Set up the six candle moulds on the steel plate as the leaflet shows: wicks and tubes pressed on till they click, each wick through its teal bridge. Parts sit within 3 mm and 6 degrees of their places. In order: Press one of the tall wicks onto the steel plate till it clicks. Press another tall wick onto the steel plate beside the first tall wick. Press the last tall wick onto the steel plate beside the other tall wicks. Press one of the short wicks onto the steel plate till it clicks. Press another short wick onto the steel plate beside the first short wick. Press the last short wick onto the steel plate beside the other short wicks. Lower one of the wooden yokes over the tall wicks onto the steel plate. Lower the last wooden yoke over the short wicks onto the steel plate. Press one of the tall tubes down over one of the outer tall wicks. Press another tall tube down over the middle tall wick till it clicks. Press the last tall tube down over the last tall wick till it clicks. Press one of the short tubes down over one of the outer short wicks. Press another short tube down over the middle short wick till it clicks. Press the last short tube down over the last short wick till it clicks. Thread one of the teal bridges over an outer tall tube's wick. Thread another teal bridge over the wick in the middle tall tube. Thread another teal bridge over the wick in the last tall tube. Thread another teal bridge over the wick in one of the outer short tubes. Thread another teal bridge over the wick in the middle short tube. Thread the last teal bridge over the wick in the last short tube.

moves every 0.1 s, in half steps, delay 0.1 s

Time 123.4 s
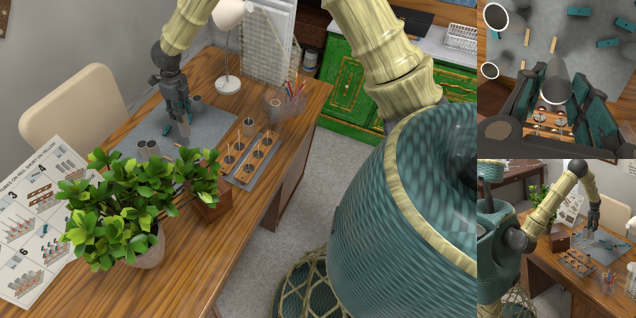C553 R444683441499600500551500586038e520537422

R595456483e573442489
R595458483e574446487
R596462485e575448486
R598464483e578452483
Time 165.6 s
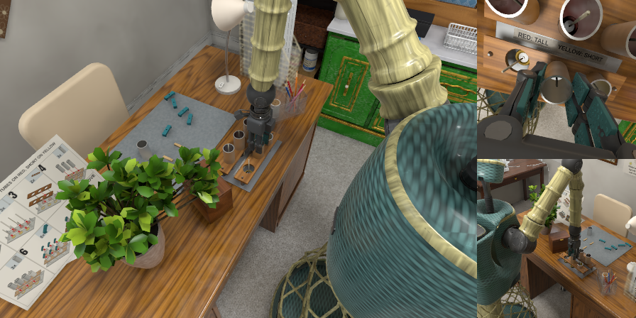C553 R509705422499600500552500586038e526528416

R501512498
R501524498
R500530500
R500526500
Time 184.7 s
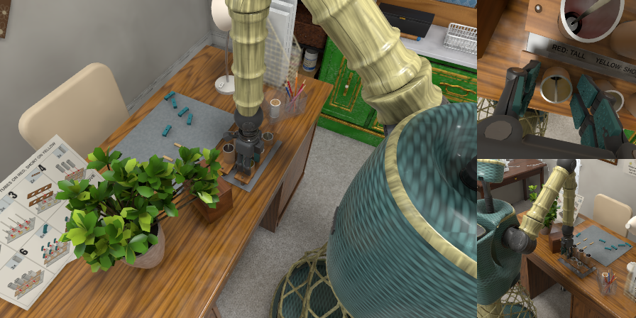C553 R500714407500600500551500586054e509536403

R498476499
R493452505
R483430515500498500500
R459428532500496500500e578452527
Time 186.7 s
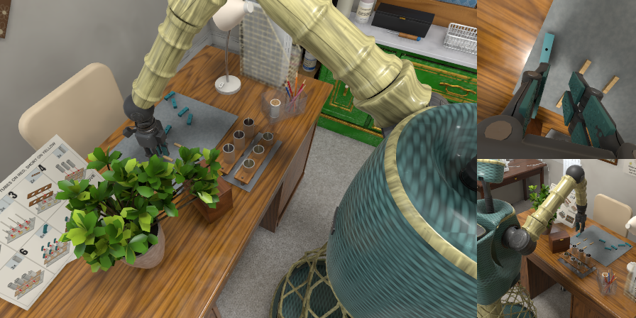C553 R419709411501600500529500596030e495559413

R473542486500498503500
R492526494
hold
hold
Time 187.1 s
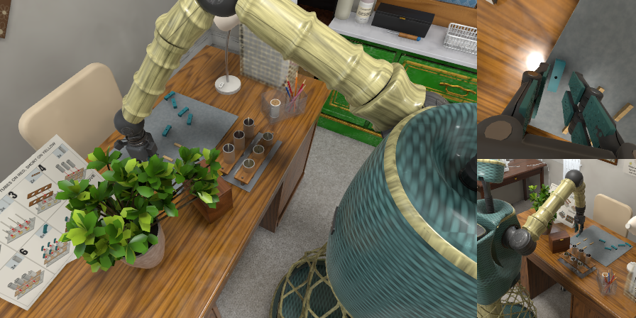C553 R412718408501600500527500596030e488568410

hold
R500502500
hold
hold
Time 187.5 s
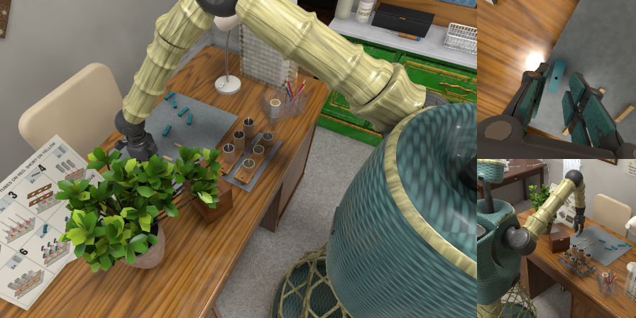C553 R412718408500600500527500596030e488568410

R500500500
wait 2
R500506500
R501514498
R501524498
R498530499
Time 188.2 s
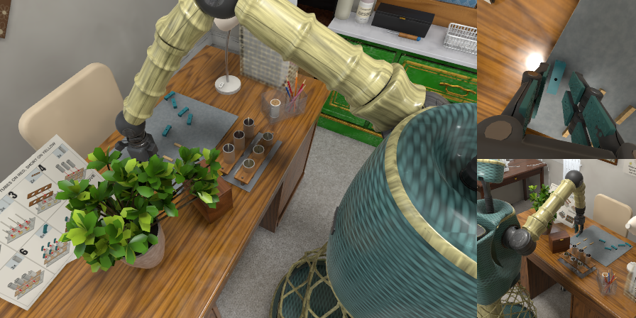C553 R412720408500600500527500596030e487569410

R498528499
R501520498
hold
hold
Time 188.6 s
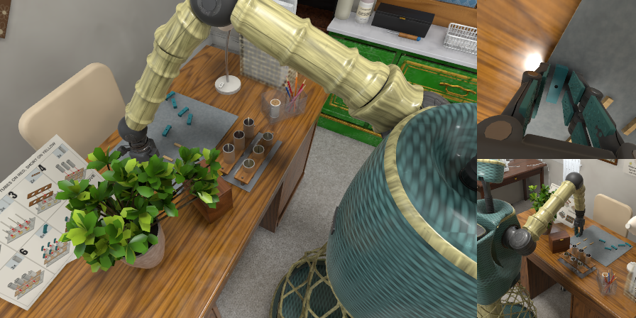C553 R412726408500600500527500596030e485573410

R500498500500500500470
hold
hold
hold
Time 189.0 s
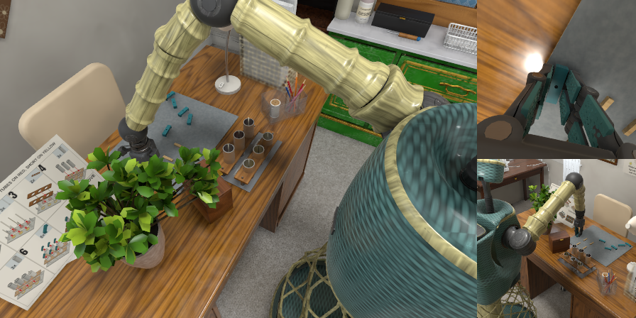C553 R412726408500600500527500596015e485573410

hold
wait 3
R501498498
hold
hold
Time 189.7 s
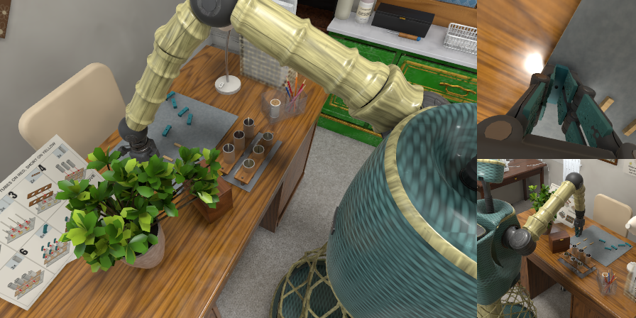C553 R412726408500600500527500596015e485573410

hold
R502486501
R508470503
R530454514500502500500
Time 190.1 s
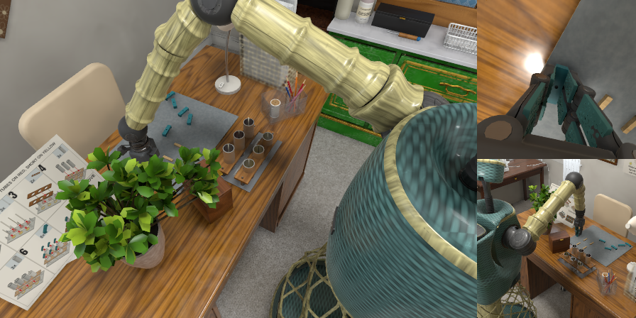C553 R412724408500600500527500596015e486572410

R555446524500504500500
R573446533500506500500e553434530
R582450535500506500500
R585456537500508497500
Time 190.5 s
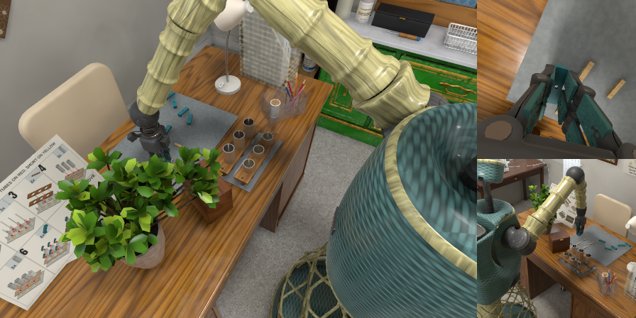C553 R425713414499600500531500595015e494560414

R587458538500508497500
R588460537501508498500
R589462540501508498500
R589462540500508500500
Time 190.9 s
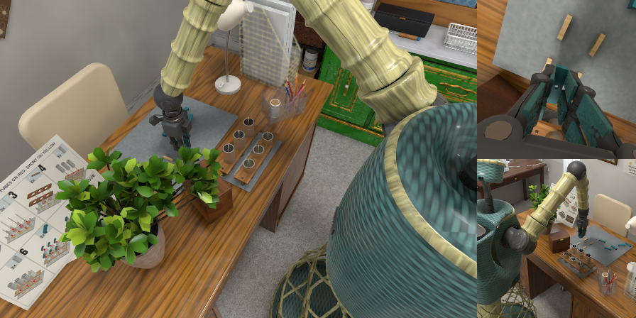C553 R444704422499600501536500593015e507546418

R591464539498508499500
R591464539500508497500
R590466541501508498500
R589466540501508498500
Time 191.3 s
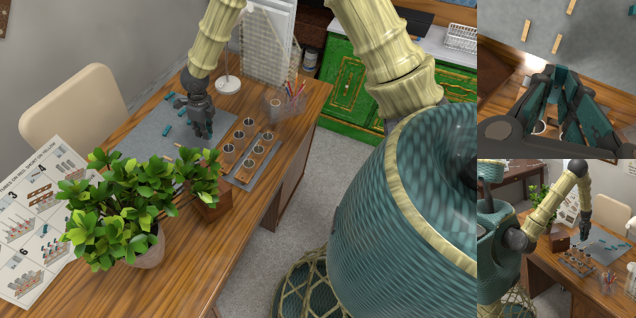C553 R463696431499600500541500591015e521536423

R591468539501510498500
R591470539501510498500e575466521
R591472539501508498500e577468523
R590476541500506500500e572472516
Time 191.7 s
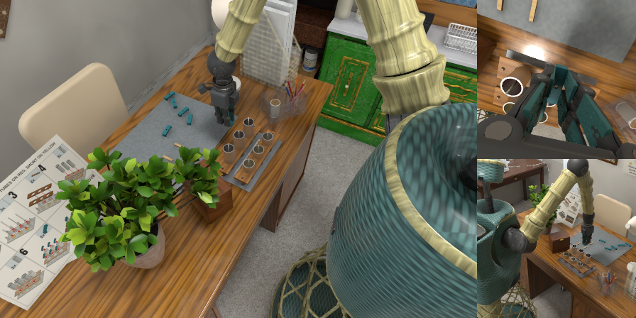C553 R483690439499600501548500588015e537527427

R585484537500506500500e564478513
R567500528500506497500
R547514522
R523522513501502498500
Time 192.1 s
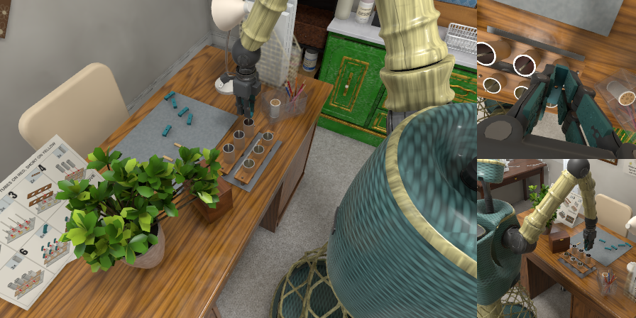C553 R500688447499600500551500586015e551522431

R506524505
R501514498
R498504499
hold
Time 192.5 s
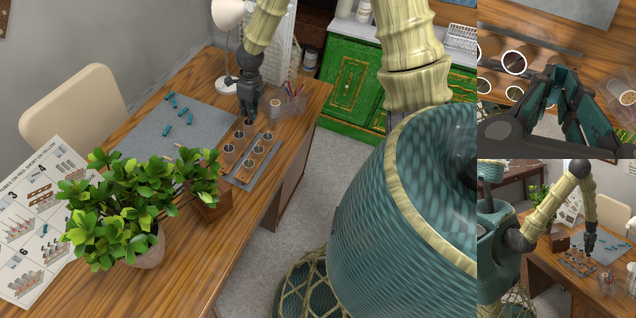C553 R501692448499600501552500586015e549524432

hold
R500506500
R500512500500498500500
R499518502
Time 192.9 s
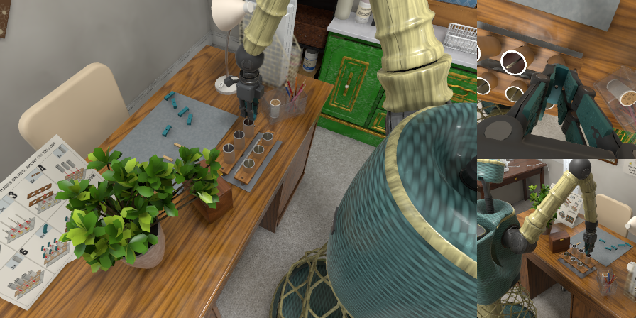C553 R501693448499600501551500586015e548525432

R499522502
R500522500
R500522497
R500518497
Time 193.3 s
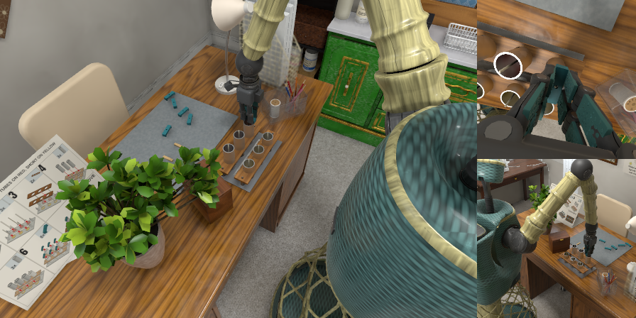C553 R501697448499600501551500586015e544528434

R500516500
R500510500
R500506500
hold
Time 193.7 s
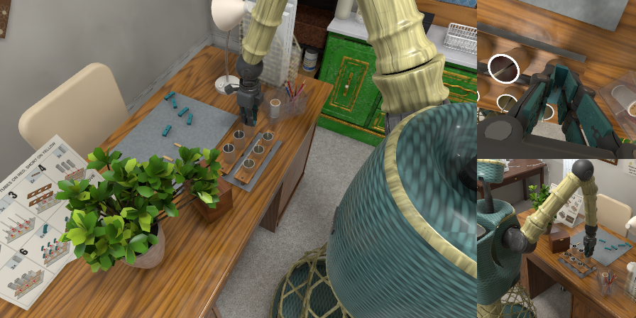C553 R501700448499600501551500586015e541530434

hold
R501500498500500500510
hold
hold
hold
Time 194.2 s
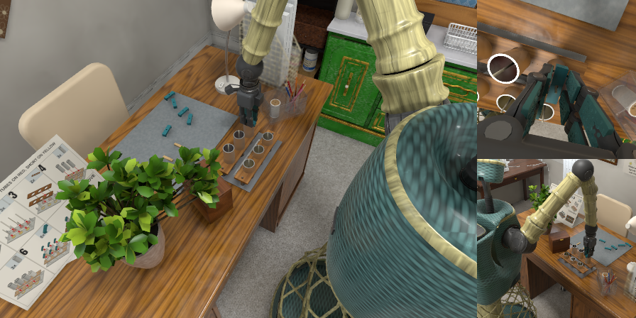C553 R501701448499600501551500586026e541530434

R500498500
R500484500
R497470500500502500500
R482458506500508500500
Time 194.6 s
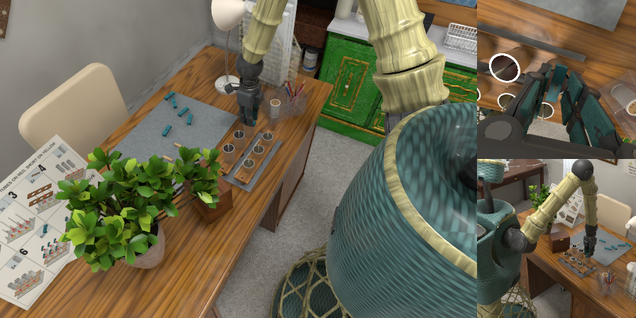C553 R501699448499600501551500586026e542529434

R466456514500514500500
R446474523501522498500
R432496530501530498505e468518502
R429514531500534500500e457530509
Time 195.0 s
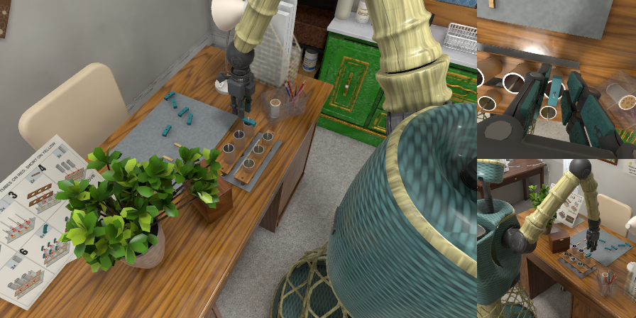C553 R494692451499600501560500580026e545526432

R434522532499534502500
R436526529500534500500
R438526527500534500500
R438528527502536501500
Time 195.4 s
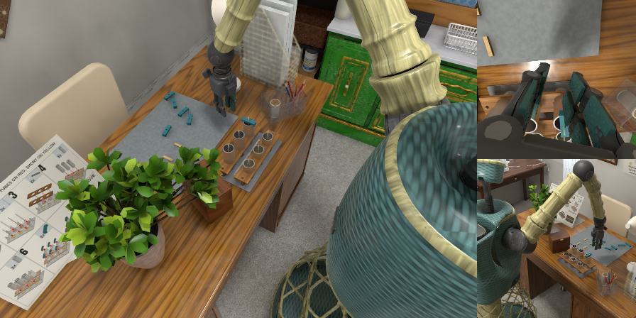C553 R480696458500600501578499562031e534534434

R441530530502536501500
R442530528500534500500
R440530527499534502500
R438530527500534503500
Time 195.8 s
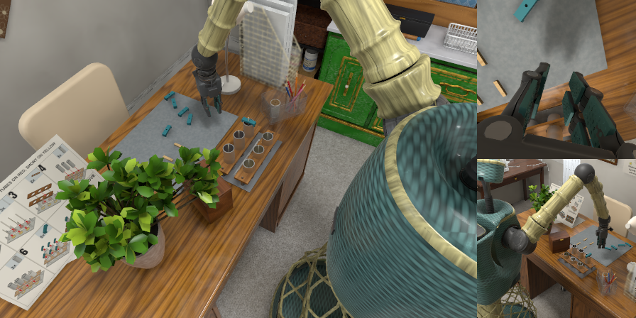C553 R465703465501600500593499537031e522543433

R436532529502534501500
R435534530502534501500
R434536532502534501500
R437536531502532501500e456558504
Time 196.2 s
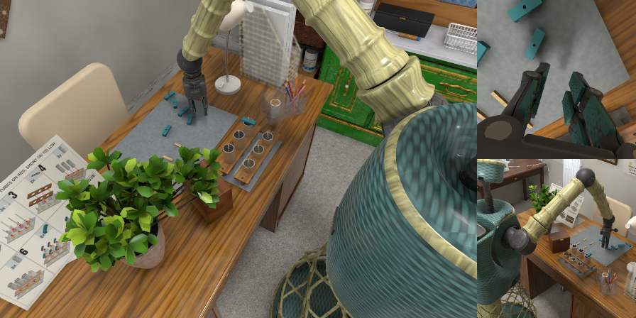C553 R451710472500600500599499511031e510554433

R443536526502526501500e462556506
R459530519500518503500e472544503
R475520509500510503500e483528502
R489508504
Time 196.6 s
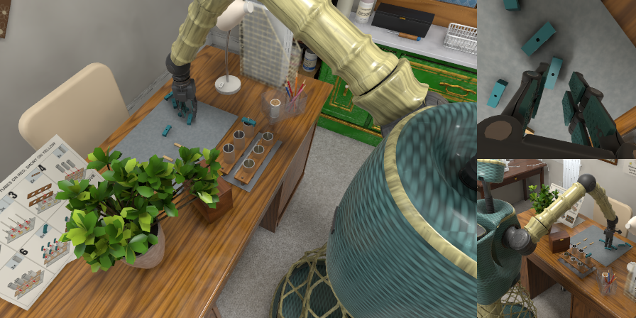C553 R440718477500600500600500493031e502566433

hold
R501498498500500500500
R501498498
hold
hold
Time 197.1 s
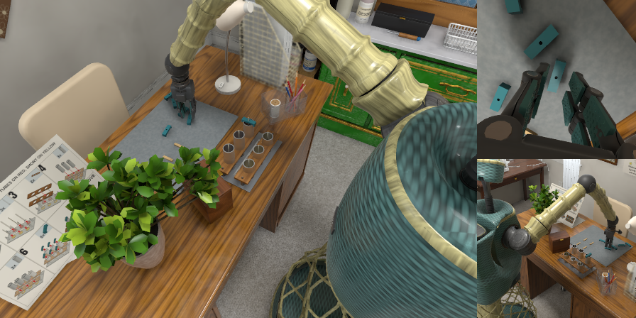C553 R439718477500600500600500493031e501567434

R500506500
R500514500
R498526499500502500500
R498530499
R500528500
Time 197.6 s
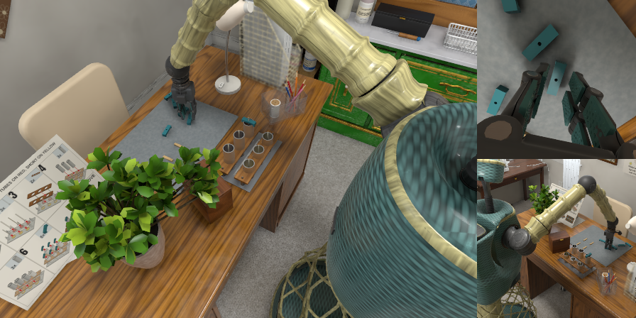C553 R439721477500600500600500492031e500570434

R500518500
hold
hold
R501500498500500500470
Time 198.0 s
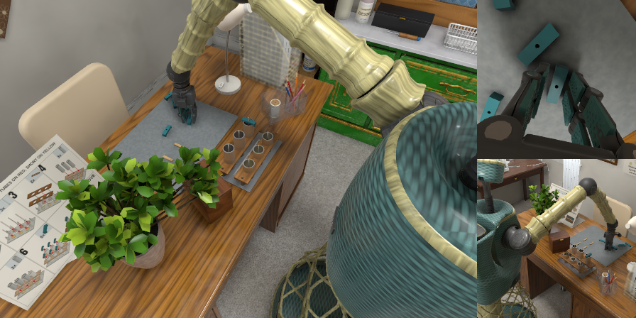C553 R439726477500600500600500492031e499573435

hold
hold
hold
hold
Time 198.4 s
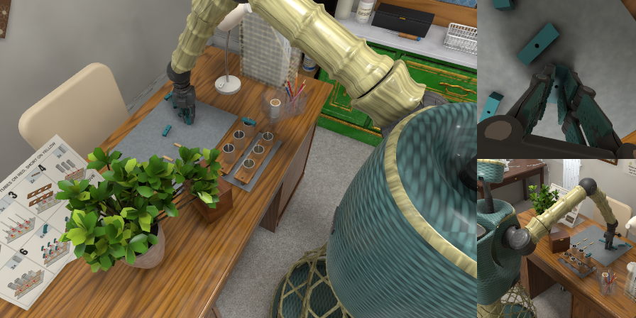C553 R439726477500600500600500492016e499573435

hold
R502484497
R506466492500498500500
R523444477502488501500
R544434461500476500500
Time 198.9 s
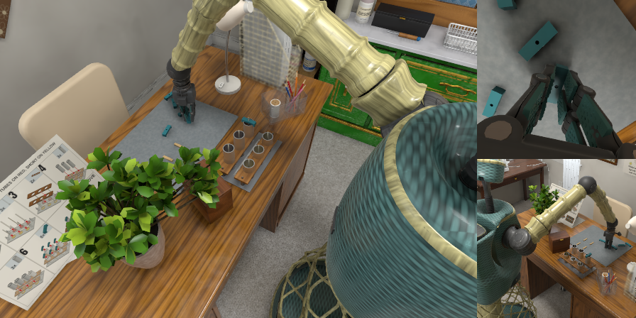C553 R440721476500600500600500494015e500570434

R556434452501470498500
R560444450500466497500
R558452449500464497500
R557456451498464499500
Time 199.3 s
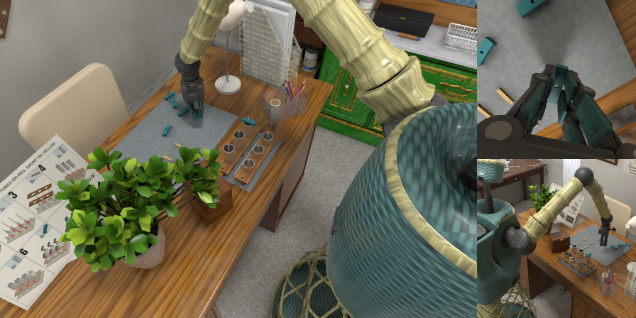C553 R452708466500600501599500517015e509553430

R555460454498464499500
R555462454498464499500e551450497
R553464455500464497500e549454496
R552464457501464498500e549456493
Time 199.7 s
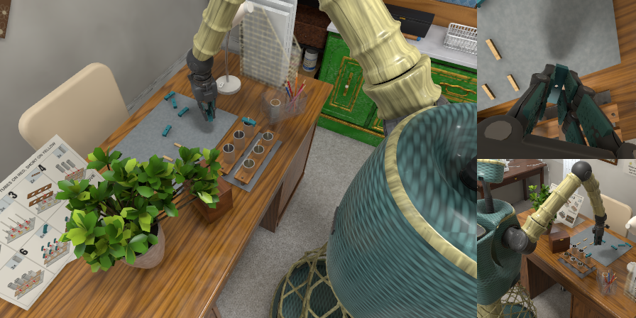C553 R464700456499600501591500543015e520541428

R553466455500464500500e549456490
R553466453498464499500
R553466453498464499500
R556468452498464499500
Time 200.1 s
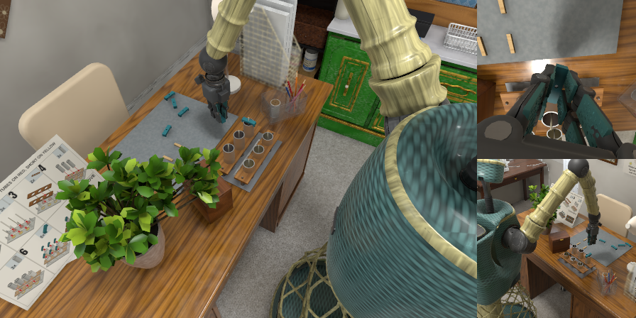C553 R476692446499600501575500566015e530531426

R560472450498466499500
R559478452501468498500
R548494459501474498500
R536510467498480499500
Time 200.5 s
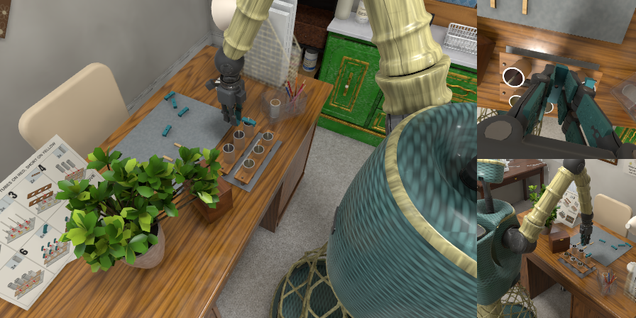C553 R487687437499600501559500581015e540523422

R518522484
R505526497
R500516500
hold
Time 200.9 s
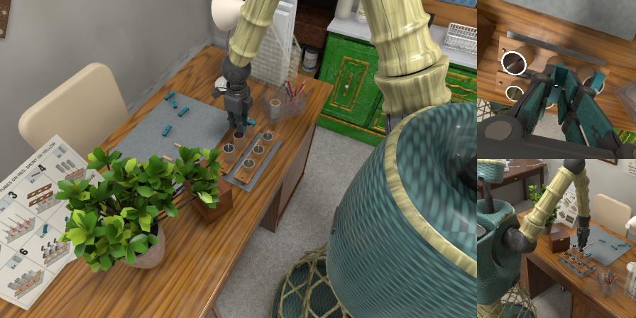C553 R492691433500600500551500586015e539523422

R501500498
R501500498
hold
hold
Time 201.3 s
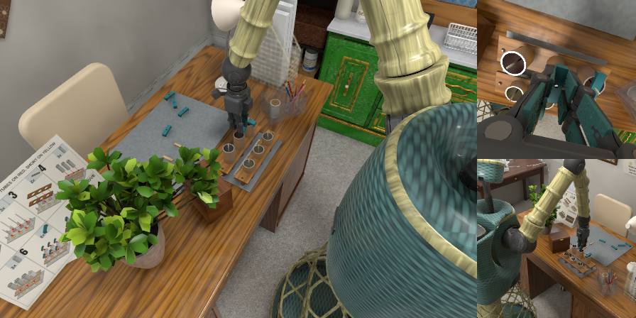C553 R492692433500600500551500586015e538524422

R501504498
R502512497500498500500
R501520498
R498522499
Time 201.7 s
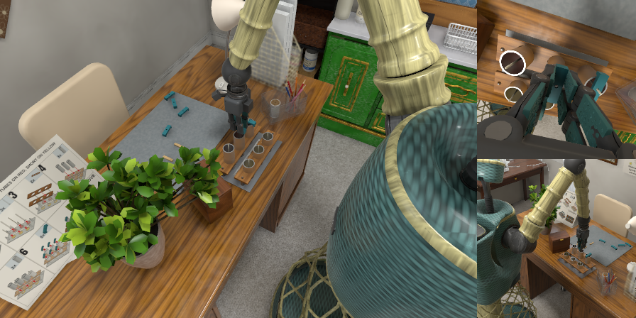C553 R492694433500600500551500586015e537524422

R500522500
R501522498
R501520498
R500516500
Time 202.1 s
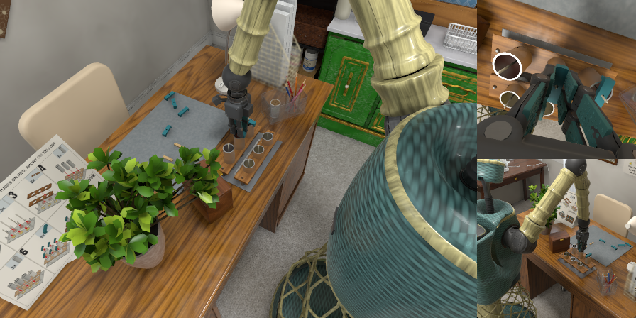C553 R492699433500600500551500586015e533528423

R500510500
R498504499
R498502499
hold
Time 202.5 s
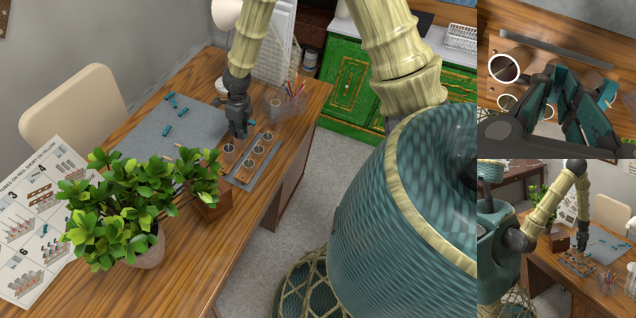C553 R492701433500600500551500586015e530529423

hold
R500502500502500501510
hold
R501502498500500500500
hold
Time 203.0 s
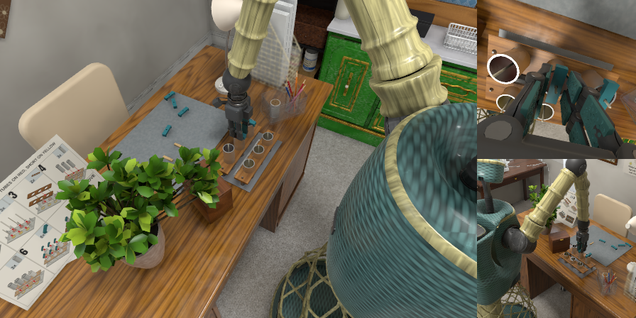C553 R492701433500600501551499586025e529529422

R500490500
R498474499
R487460510500502500500
R469454529500508500500e540484517
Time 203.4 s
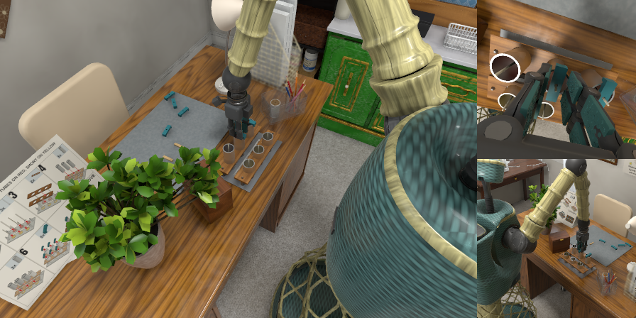C553 R492699433500600501551500586026e532528422

R447466550500514500500e523502529
R432490566500518500500
R423510574500520500505
R420518575500522500500
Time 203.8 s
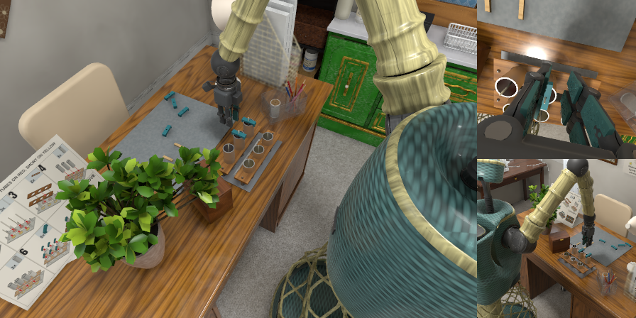C553 R482692442500600501558500581026e536528427

R421524573500522500500
R421528573502524501500
R423532574502524501500
R423532574502524501500e457564532
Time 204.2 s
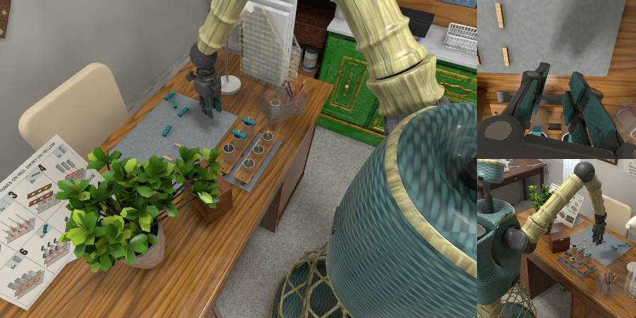C553 R465696459500600500571500570031e527539435

R424532573502524501500
R424532573502524501500
R421534573502524501500
R423534571502524501500
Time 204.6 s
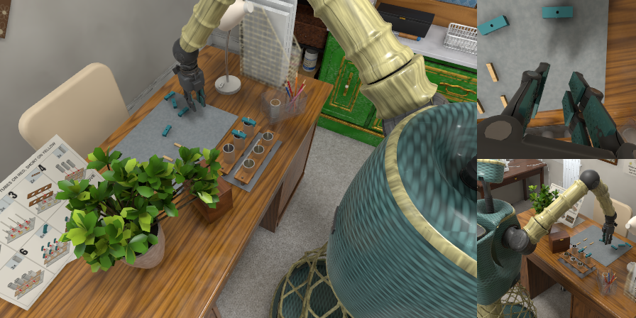C553 R448703475501600500583499556031e517554441

R423534571500522503500
R424536573500522503500
R428536568503520502500
R432534563503516502500
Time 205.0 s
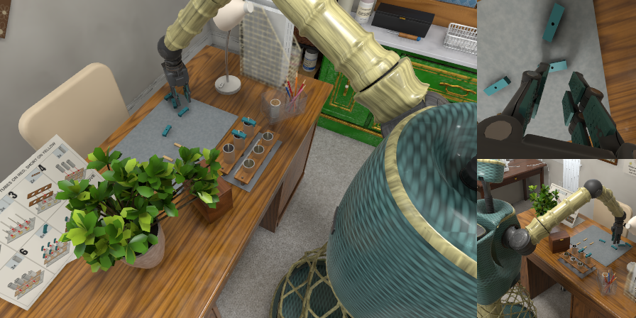C553 R431711491501600499591500541031e507573445

R446530549502512501500
R467524532502508501500
R483514515
hold
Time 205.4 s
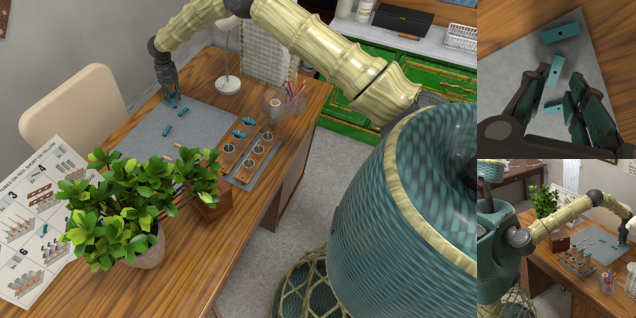C553 R420718502501600499595499532031e500590447

R498498499502502501500
hold
hold
R501506498
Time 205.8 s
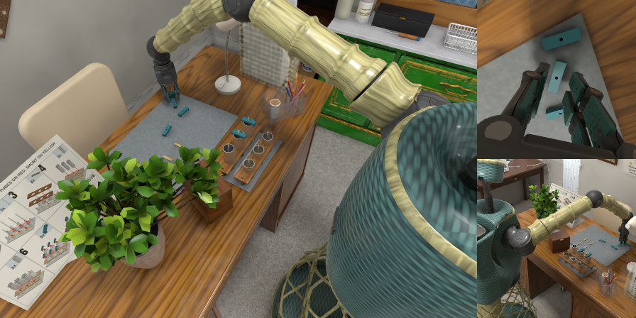C553 R419718503500600500595500531031e500591447

R501512498
R500524497500502500500
R498532499500504500500
R501528498
